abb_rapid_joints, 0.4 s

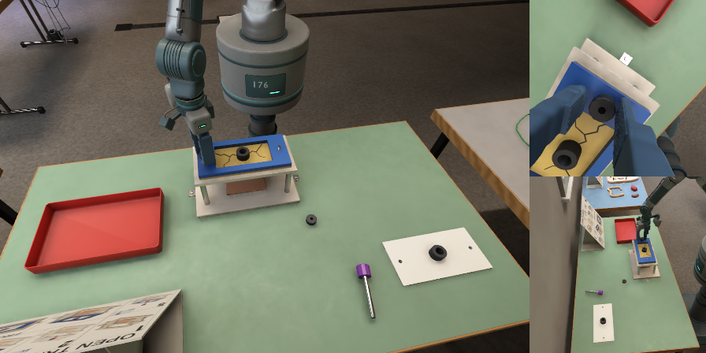R joints 22 40 107 1 32 -137, 525 -197 159, 1 0 -100, -91 -42 -1, 38. Torso joints 251. Base. Camera 1069 -74 695, -64 5 -77, 7 100 1
MoveAbsJ [21.9,39.9,107.3,0.6,32.2,-137.0], vmax, fine, tool0;
g_MoveTo 38.0;
Set_torso [250.7];
Set_base [0.0,0.0,0.0];

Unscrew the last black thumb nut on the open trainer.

MoveAbsJ [20.2,39.5,108.1,0.5,31.9,-81.3], vmax, fine, tool0;
